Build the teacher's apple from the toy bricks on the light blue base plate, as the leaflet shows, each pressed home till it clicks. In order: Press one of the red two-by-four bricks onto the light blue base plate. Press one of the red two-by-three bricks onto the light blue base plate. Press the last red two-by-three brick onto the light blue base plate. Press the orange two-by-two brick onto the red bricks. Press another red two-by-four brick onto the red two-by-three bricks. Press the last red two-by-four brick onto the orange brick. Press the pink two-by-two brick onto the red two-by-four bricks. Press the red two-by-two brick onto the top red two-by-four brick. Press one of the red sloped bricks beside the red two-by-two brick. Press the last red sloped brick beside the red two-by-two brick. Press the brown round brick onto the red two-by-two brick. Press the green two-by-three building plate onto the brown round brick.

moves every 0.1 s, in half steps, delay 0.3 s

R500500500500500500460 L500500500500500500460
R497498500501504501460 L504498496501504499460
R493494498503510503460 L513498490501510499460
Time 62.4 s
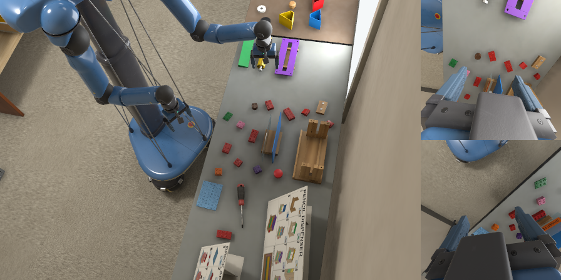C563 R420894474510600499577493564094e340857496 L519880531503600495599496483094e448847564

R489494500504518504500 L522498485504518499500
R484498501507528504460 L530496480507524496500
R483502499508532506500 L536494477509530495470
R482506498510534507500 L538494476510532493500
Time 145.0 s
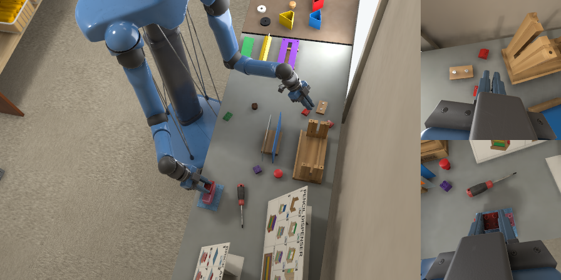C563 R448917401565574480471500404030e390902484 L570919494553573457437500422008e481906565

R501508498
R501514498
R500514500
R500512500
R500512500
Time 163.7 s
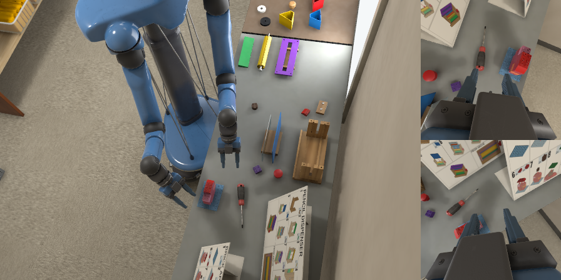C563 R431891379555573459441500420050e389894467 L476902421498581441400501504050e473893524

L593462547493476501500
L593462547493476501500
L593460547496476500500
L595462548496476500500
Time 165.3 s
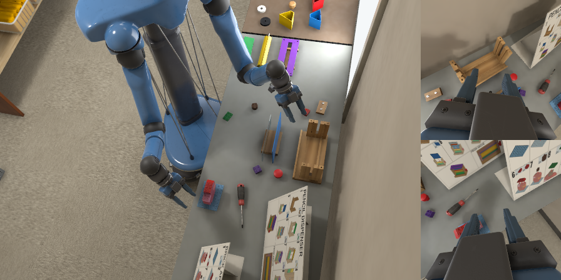C563 R431891379555573459440500420050e389894467 L549874458538573444417500444050e498893533

hold
B500500501
B499502509
B498504523
B496506538
B495508551
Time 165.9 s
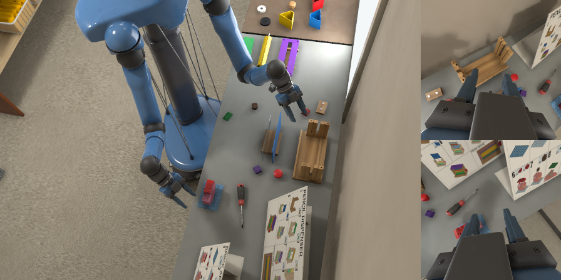C563 R432892379555573459441500419050e389894467 L550874458538573444417500444050e498893533

B494509561
B494510567
B493510569
B493510566
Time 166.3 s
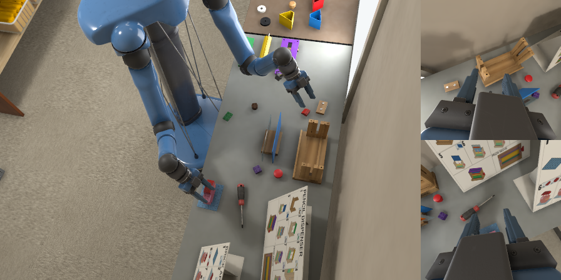C563 R456892385560573467452500412050e400894468 L563874480545573449425500434050e502893545

B494509559
B496507549
B497505536
B498503520
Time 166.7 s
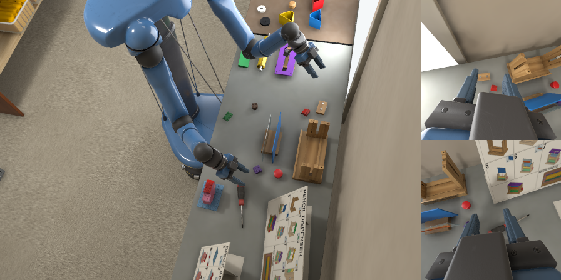C563 R493892403565573480470500404050e421894471 L578874517555573459440500420050e505893568

hold
hold
hold
hold
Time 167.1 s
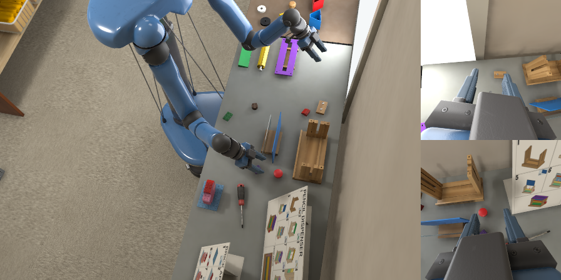C563 R508891413567573486479499402050e432894476 L583874535558573464448500415050e505893581

hold
R511492517500502500500
R521488534500506500500
R534492557500510500500
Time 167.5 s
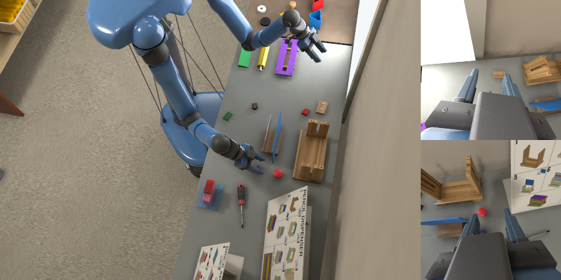C563 R508892412567573486479500402050e432894475 L582874534558573465448500415050e505893581

R547500577499512498500
R554510587499512498500
R556516589500512497500
R554520590502512499500
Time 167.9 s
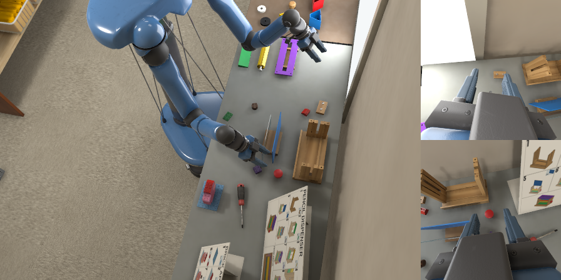C563 R514890422566573482474500403050e434896479 L582874534558573465448500415050e505893581

R553522588500514500500
R554522587499514498500
R554524587500512497500
R553526588500512497500
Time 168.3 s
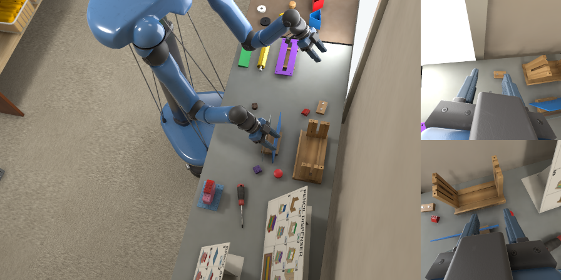C563 R526894442564572475465500406050e436899492 L582874534558573465448500415050e505893581

R553526588500512500500
R553526588500512500500
R554526587499512498500
R553530585499512498500
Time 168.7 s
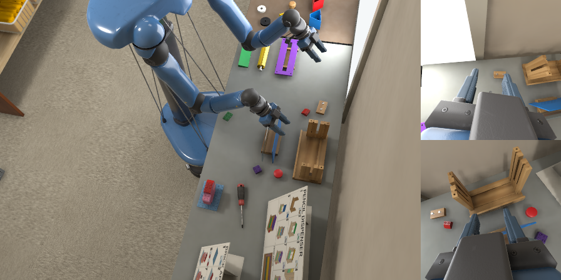C563 R538900461562572469455500411050e438901502 L582874534558573465448500415050e505893581

R553530585500514497500
R551534587502514499500
R550540585500512500500
R547548580499510498500
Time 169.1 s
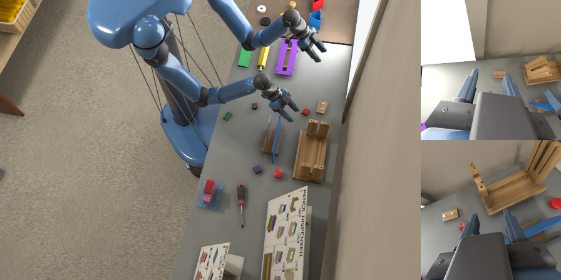C563 R550906480559571462446499416050e443900509 L582874534558573465448500415050e505893581

R543556573499510498500
R533564556502508499500
R522568539502504499500
R510560520500502500500
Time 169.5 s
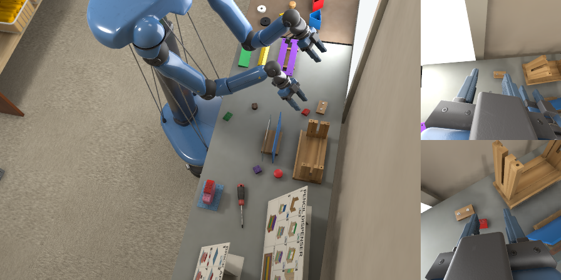C563 R561916498556570456439499421050e450896517 L582874534558573465448500415050e505893581

R503544508
R501524502
hold
hold
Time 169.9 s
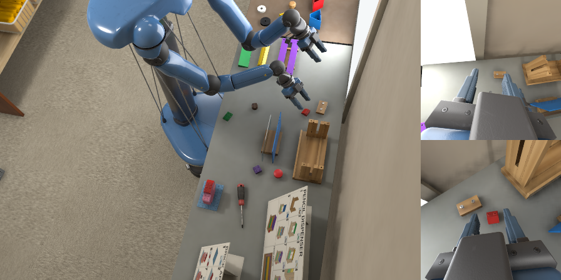C563 R565930505554570454436499424050e454893521 L582874534558573465448500415050e505893581

hold
hold
hold
R499500498
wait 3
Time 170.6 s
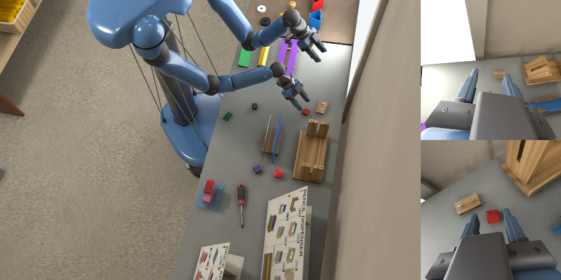C563 R565932505554570454436500423050e454893521 L582874534558573465448500415050e505893581

R506508495500500500492
R513518490
R516530485
R516538485502500499500
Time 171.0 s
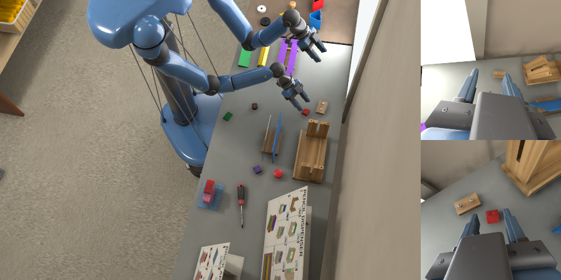C563 R565932505554570454436500423050e454894521 L582874534558573465448500415050e505893581

R511536489
R508526494
R502514499
hold
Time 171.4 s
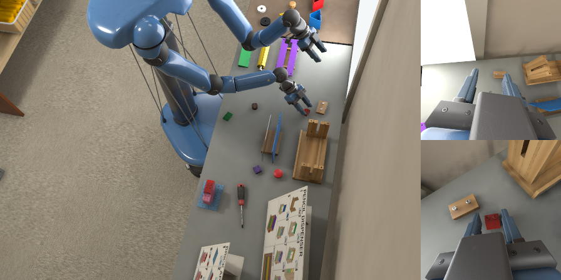C563 R569939502555570454436500423042e457892520 L582874534558573465448500415050e505893581

R498500501
R500500500500500500460
R500500500500500500460
R500500500500500500460
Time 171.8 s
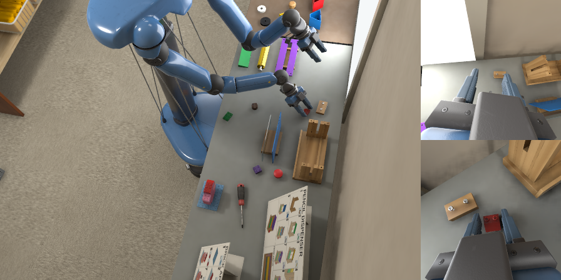C563 R569942502555570454436500423042e458891520 L582874534558573465448500415050e505893581

R500500500500500500464
hold
hold
R498496501
R495482504500494500500
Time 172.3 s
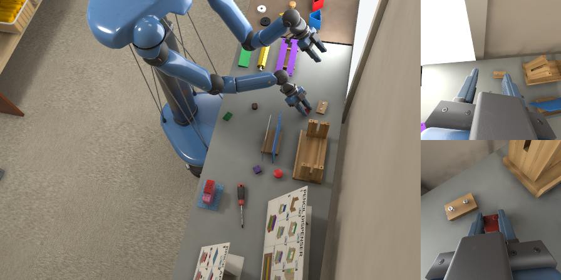C563 R569942502555570454436500423030e458891520 L582874534558573465448500415050e505893581

R493464508500488500500
R490456513501478502500
R485454519501468502500
R481454522500464500500
R480458523500464500500
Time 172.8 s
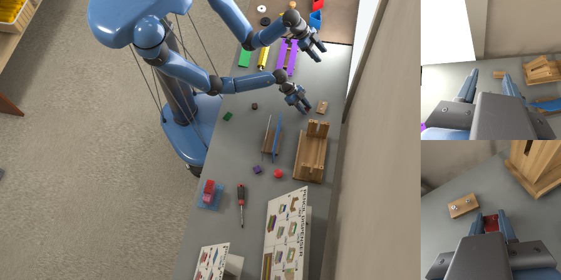C563 R569938503557570457439500421030e456893519 L582874534558573465448500415050e505893581

R480462523500464500500
R478464524498462501500
R478464524500462503500
R480464526501462502500
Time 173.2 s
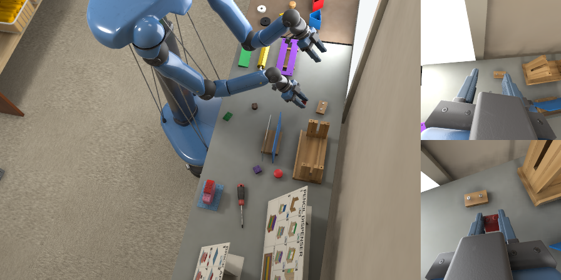C563 R565928507565571473462501408030e447897517 L582874534558573465448500415050e505893581

R478464524501462502500
R477464523500462500500
R478464524500462500500
R477466525500464503500
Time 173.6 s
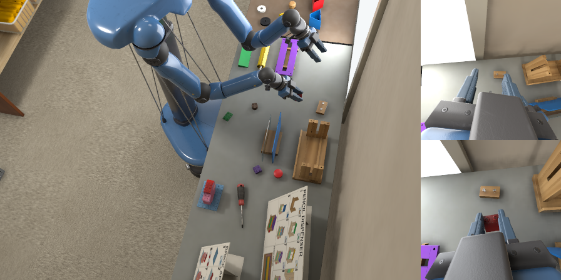C563 R560920513569572493490500401030e442900515 L582874534558573465448500415050e505893581

R477466525500464503500
R475466524498462501500
R475466524500462500500
R475468524501464502500
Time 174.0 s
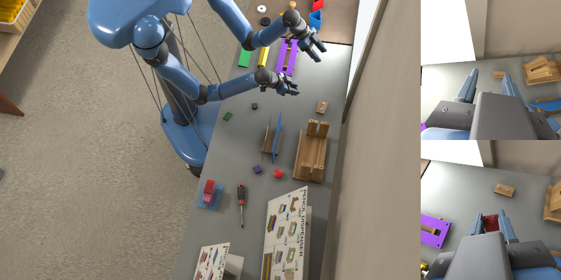C563 R555912518568572513518500402030e441900513 L582874534558573465448500415050e505893581

R477472520500466503500
R479478519498470501500
R484486515500478500500
R489492509500484500500
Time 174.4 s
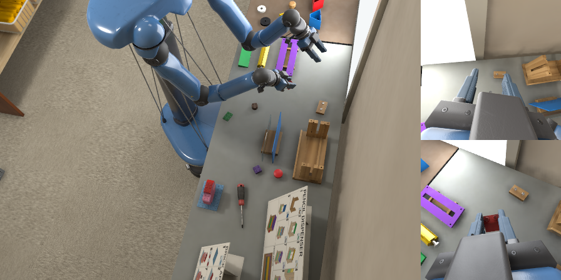C563 R549905524561573531545500411030e443900511 L582874534558573465448500415050e505893581

R495496504
R498498501501498502500
hold
R500500500500500500500
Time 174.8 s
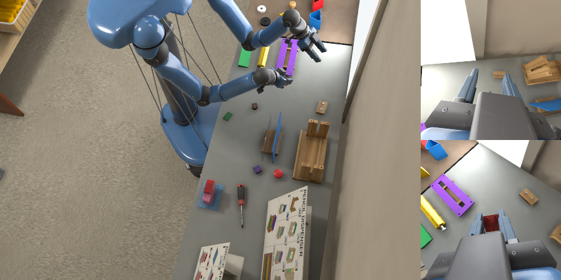C563 R546902527554573541560500420030e445899510 L582874534558573465448500415050e505893581

hold
B500497500
B499493501
B498487502
B498482502
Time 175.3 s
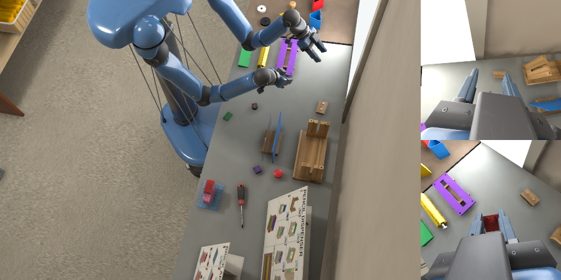C563 R546901527554573542561500421030e445898510 L582874534558573465448500415050e505893581

B498477502
B497473503
B496469504
B495464505
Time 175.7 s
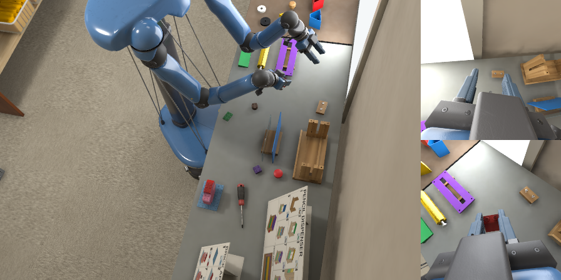C563 R543901524553573542562500421030e442898506 L580874531558573465448500414050e502893577

B495460505
B495456505
B495453505
B494449506
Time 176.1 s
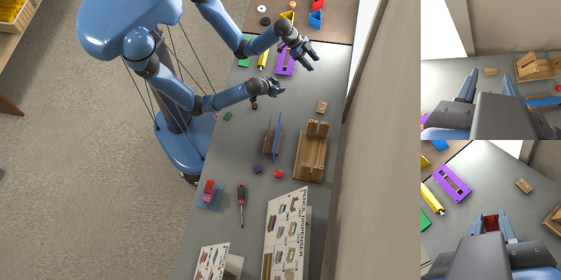C563 R535902514553573543562500422030e435898495 L572874522559573465449500414050e493893567

B494446507
B494443507
B493441507
B493439508
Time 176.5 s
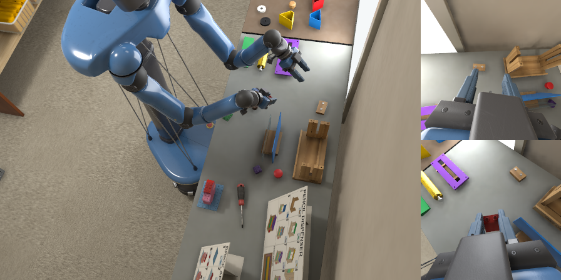C563 R523901499552573544564500423030e423898479 L559874508559573466451500413050e480893552

B493438508
B493436508
B492435508
B492435508
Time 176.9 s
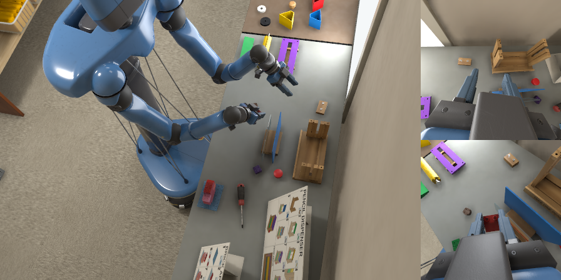C563 R508901481551573545565500424030e409898459 L545874490560573468453500412050e465893533

B493435508
B493435508
B493435508
B492437507
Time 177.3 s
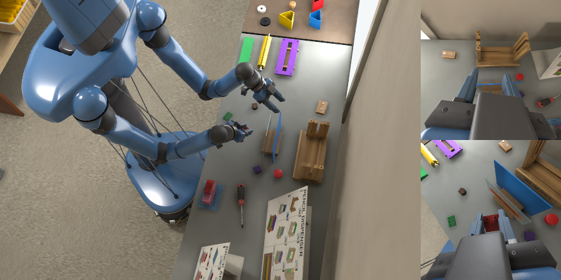C563 R493901461550573546567500426030e394898436 L529874471561573469455500411050e448893511

B493438507
B493440507
B493442507
B493445507
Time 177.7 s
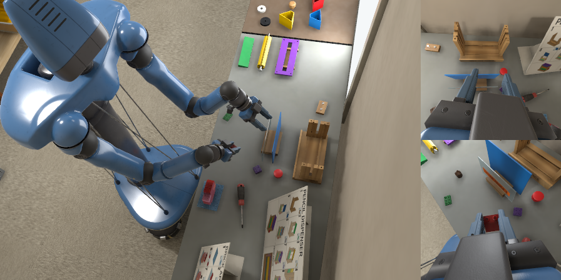C563 R478901439549573547569500428030e380898412 L514874450561573471457500410050e432893489

B494448507
B495451506
B495455505
B495459505
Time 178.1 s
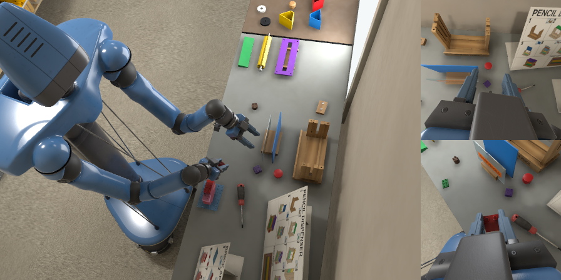C563 R465901420548573548571500429030e367898391 L500874432562573472459500409050e418893469

B496463505
B496466504
B496471503
B497476503
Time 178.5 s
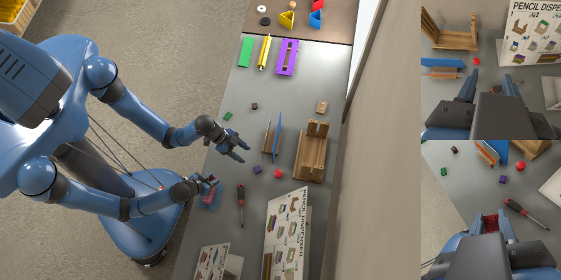C563 R455901405547573549572500430030e358898374 L490874417563573473461500408050e407893453

B498481503
B498485502
B499490501
hold
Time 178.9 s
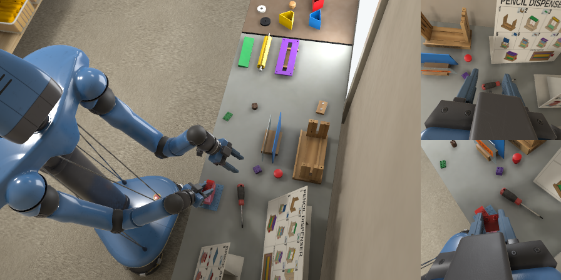C563 R448901395547573550573500431030e352898363 L484874407563573474462500408050e400893442

hold
hold
hold
hold
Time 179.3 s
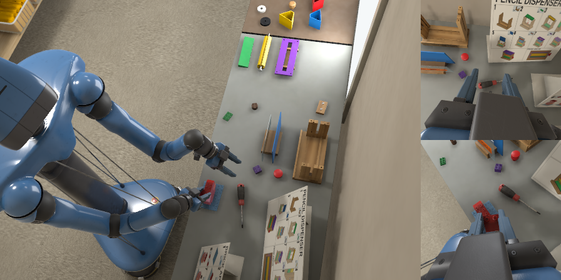C563 R446901391547573550573500432030e350898359 L482874404563573474462500407050e398893438

hold
hold
hold
hold
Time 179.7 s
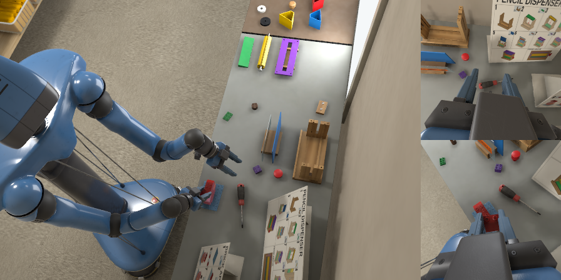C563 R447901392546573550573500432030e350898359 L482874405563573474462500407050e398893439

R499498503500494500500
R497498504502486499500
R496504505502476499500
R494514506502468499500
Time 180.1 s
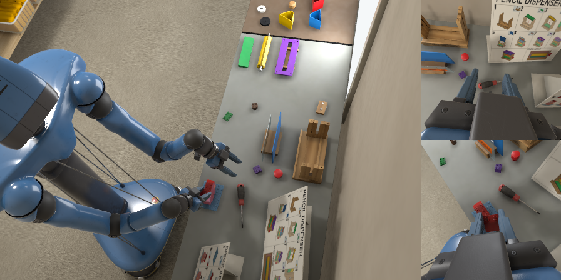C563 R447901391546573550573500432030e350898359 L482874404563573474462500407050e398893438

R493520508504466498500
R493522508504464498500
R494526506502468499500
R494530506502472499500
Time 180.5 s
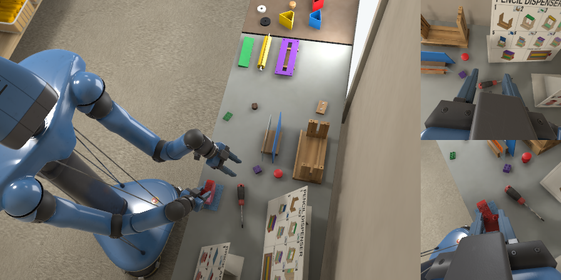C563 R446903393538572558583500445030e353897358 L482874404563573474462500407050e398893438

R496534505502482499500
R496536502502490499500
R498526501
R499512498
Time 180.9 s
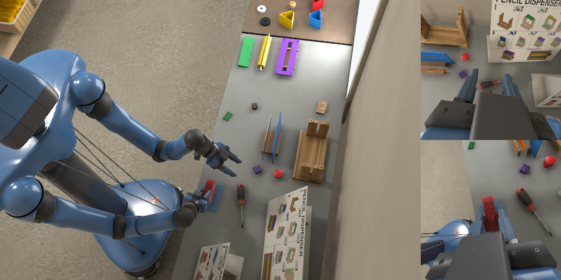C563 R444909394523571567594500467030e356895356 L482874404563573474462500407050e398893438

R499504498
hold
hold
hold
